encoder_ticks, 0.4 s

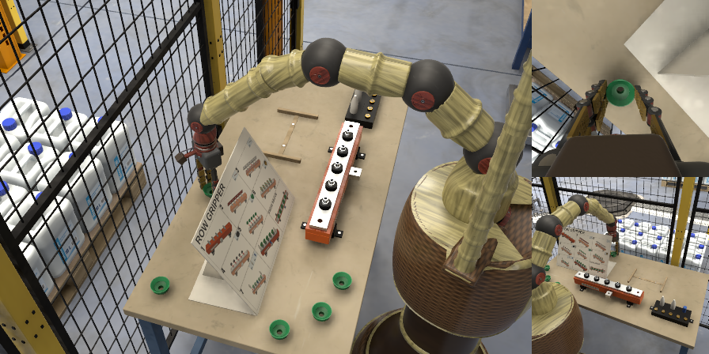R joints -19 51 25 57 0 47 129, 735 238 861, 1 0 -100, -94 35 -1, 47. Torso joints 303. Base. Camera -142 1054 2136, 44 -54 -72, -79 -61 -2
1837,2625,2329,2695,2049,2582,3517,47,303,0,0,2048

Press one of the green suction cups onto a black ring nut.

1837,2553,2311,2725,2049,2642,3517,37,303,0,0,2048
